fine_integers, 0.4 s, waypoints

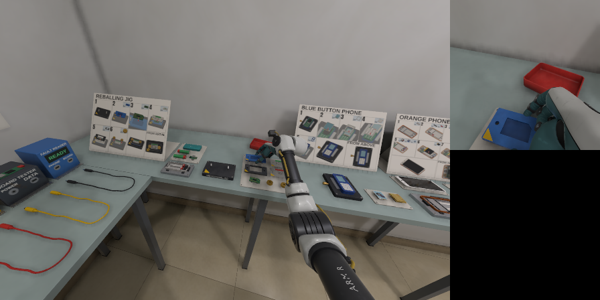R 724 -414 16, 26 51 -82, 90 -44 1, 34, tips 15 13 124, 15 80 125, 6 44 68, -9 40 60, -21 39 54. Base. Camera 171 -33 461, 80 -29 -53, -31 -95 5
72433,-41428,1594,-23232,-14449,-7321,3389,1462,1313,12423,1506,8017,12530,622,4387,6782,-945,4034,6022,-2052,3924,5443,0,0,0

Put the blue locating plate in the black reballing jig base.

72279,-40530,4582,-23234,-14450,-7319,1904,1589,3468,12051,1709,5933,12151,622,4389,6432,-997,4086,5751,-2061,4028,5206,-1,-1,-1
